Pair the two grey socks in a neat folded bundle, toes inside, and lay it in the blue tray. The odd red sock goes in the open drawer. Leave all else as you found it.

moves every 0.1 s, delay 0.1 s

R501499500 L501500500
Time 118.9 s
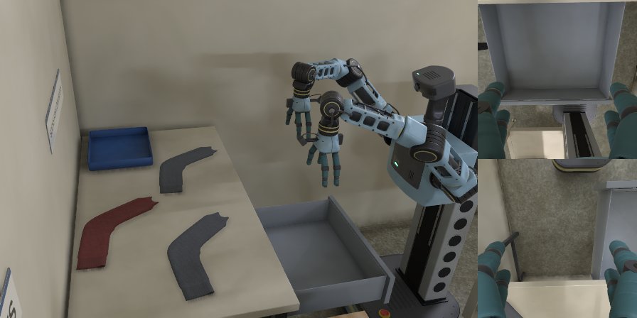C530 R558687641500600500522500402112t519434631i519566631m481566631r481434631e612648693 L566681552500600500478500598111t519566631i519434631m481434631r481566631e638650544

R501498500 L501498500
R501494500e499495499 L501494500e498496501
R501488500e499488499 L502487500e499489500
R502480500e499480499 L502480500e499480500
R502473500e499476499 L502474500e498476501
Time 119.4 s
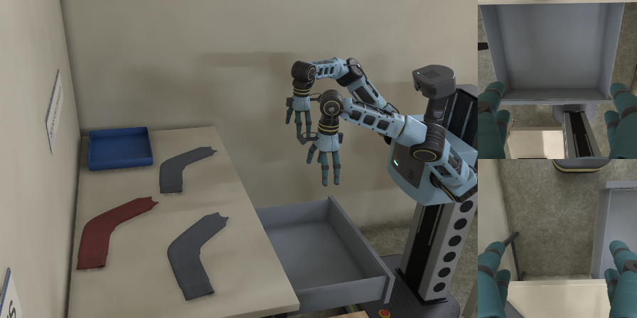C530 R558686641500600500522500402112t519434631i519566631m481566631r481434631e612647693 L565679552500600500478500598111t519566631i519434631m481434631r481566631e638649544

R502467500e499473497 L501468500e497475504
R501467500e499472497 L501467500e496475504
R501468500e499472497 L501468500e496474503
R501470500e499472498 L502470500e498473502
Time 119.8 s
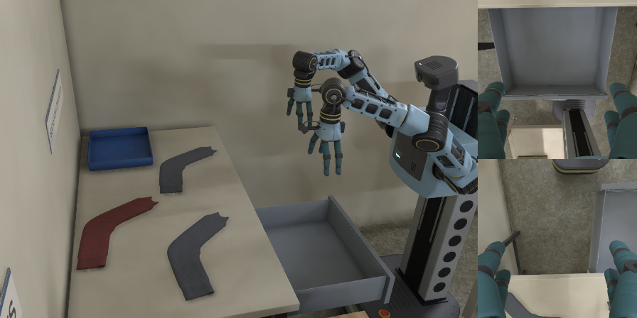C530 R558676641500600500522500402112t519434631i519566631m481566631r481434631e612638692 L566669552500600500478500598111t519566631i519434631m481434631r481566631e638640545

R501471500e499473498 L502471500e498473501
R501472500e499473498 L502471501e498474501
R501472500e499473498 L501472500e498474501
R501471500e499473499 L501472500e498474501
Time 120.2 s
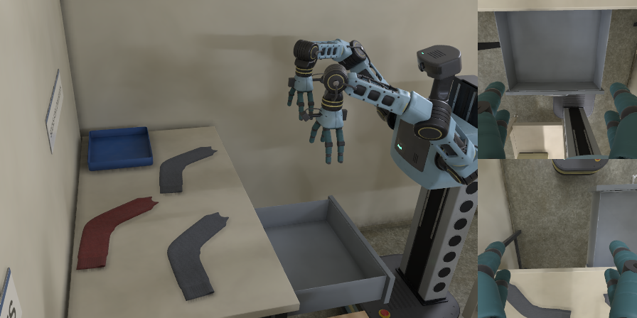C530 R558666641500600500522500402112t519434631i519566631m481566631r481434631e612629692 L566660552500600500478500598111t519566631i519434631m481434631r481566631e637631545

R501471500e499473499 L501472500e498474501
R501472500e499473499 L502472500e498474501
R501473500e499474499 L502473500e498474501
R502473500e499474499 L502473500e498474501
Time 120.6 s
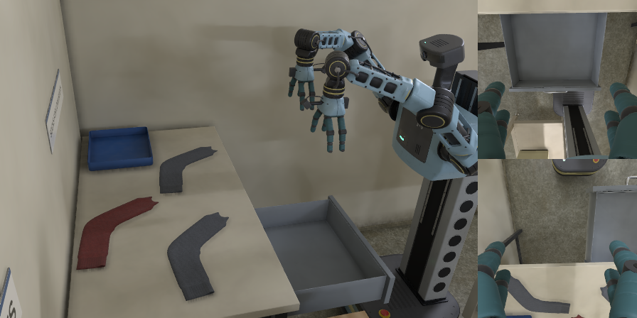C530 R558657641500600500522500402112t519434631i519566631m481566631r481434631e612620692 L566650552500600500478500598111t519566631i519434631m481434631r481566631e637622545

R502473500e499474499 L501473500e498474501
R501473500e499473499 L501473500e498474501
R501473500e499473499 L502473500e498474500
R501475500e498474500 L502475500e499474499
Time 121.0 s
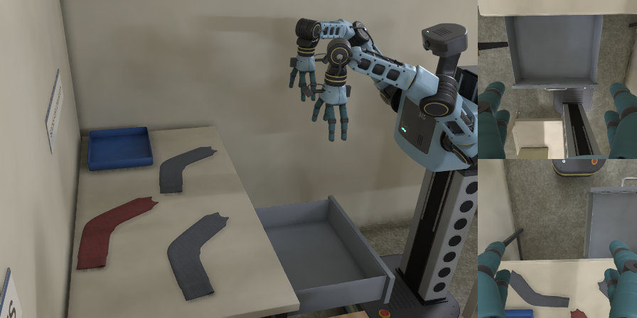C530 R558648641500600500522500402112t519434631i519566631m481566631r481434631e612611692 L565641552500600500478500598111t519566631i519434631m481434631r481566631e637613545

R502479500e498475501 L502479500e500474497
R502485500e498482501 L502486500e500481498
hold
R501497501 L501497500
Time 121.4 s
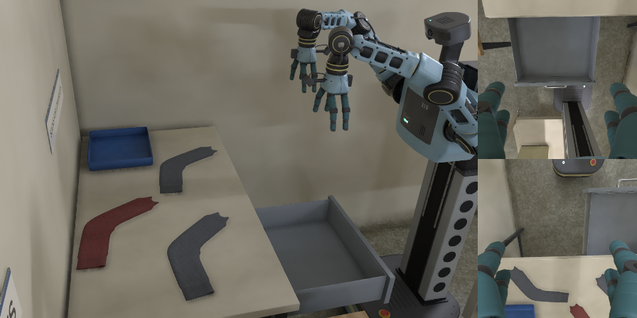C530 R558641640500600500522500403112t519434631i519566631m481566631r481434631e612602693 L566634552500600500478500598111t519566631i519434631m481434631r481566631e638604544

hold
hold
hold
hold
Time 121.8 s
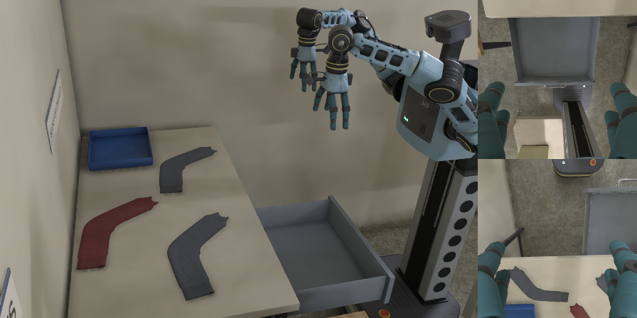C530 R558640641500600500522500402112t519434631i519566631m481566631r481434631e612602693 L565634552500600500478500598111t519566631i519434631m481434631r481566631e638603544

R502510493500489500500t500503501i500496501m500496501r500504501 L502511496500499500500t500497501i500504502m500504502r500496502e500505490
R502521485500478500500t500512504i500482505m500482505r500518505 L500524491500497500500t500488504i500518505m500518505r500482505e500510479
R502531479500468500500t500504500i500496500m500496500r500504500 L499534486500496500500t500495500i500504500m500504500r500496500e500515471
R502534476500465500500t500501498i500499498m500499498r500501498 L498537484500496500500i500500498m500500498r500500498e501516473
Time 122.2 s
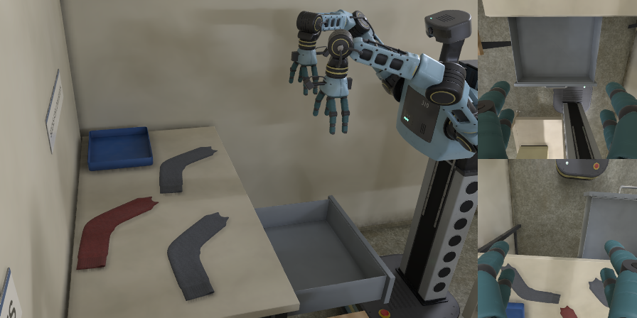C530 R558644638500600500536500407101t519441633i519557634m481557634r481443634e611602693 L565638551501600500476500597100t519559633i519442634m481442634r481558634e638604541

R502534477500465500500t500498498i500503497m500503497r500497497 L498537484500496501500t500501498i500496497m500496497r500504497e500516475
R503534478500465501500t500502499i500500498m500499498r500501498 L499537486500496501500t500498499i500500498m500500498r500500498e499518477
R503534478499465501500t500504500i500497500m500497500r500503500 L499537487500496501500t500496499i500503499m500503499r500497499
R503534478499465500500t500509500i500495500m500496500r500504500 L499537486500496500500t500496500i500509500m500509500r500491500
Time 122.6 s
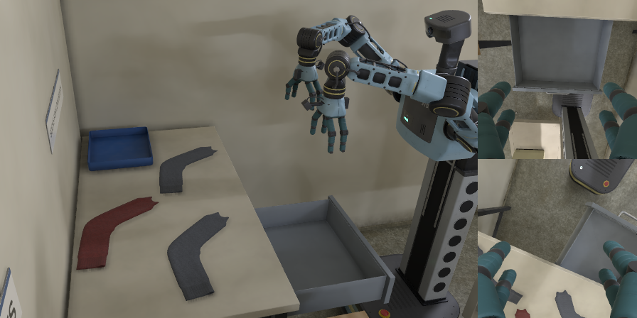C530 R558657629500600501573500432100t519442631i519558631m481557631r481443631e605607690 L564652545500600500471500596099t519557631i519441631m481441631r481559631e639610530

R502534478499465500500t500504500i500495500m500495500r500505500 L498537486500496500500t500495500i500505500m500505500r500495500
R502534478500465500500t500504500i500491500m500491500r500509500 L498537485500496500500t500495500i500505500m500505500r500495500
R502534478500465500500t500504500i500496500m500496500r500504500 L498537485500496500500t500495500i500504500m500504500r500496500
R503533478500465500500i500496500m500496500r500504500 L499537486500496500500t500495500i500505500m500505500r500495500e497519486
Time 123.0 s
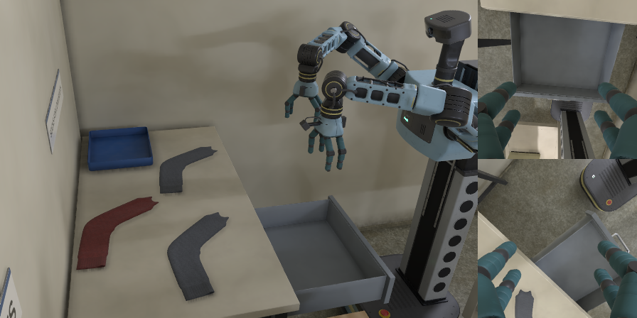C530 R558668623500600500592500462088t519448631i519551631m481551631r481449631e602611687 L563664540500600500467500594088t519552631i519447631m481447631r481553631e639614527

R503533478499465500500t500504500i500496500m500496500r500504500 L499537486500496501500t500495500i500505500m500505500r500495500
R502534478499465501500t500509500i500490500m500490500r500510500 L499537486500496501500t500495500i500510500m500510500r500490500
R502534478499465501500i500487500m500487500r500513500 L498537485500496501500t500495500i500505500m500505500r500495500
R502534478500465501500t500503500i500497500m500497500r500503500 L498537486500496500500t500495500i500505500m500505500r500495500e495522491
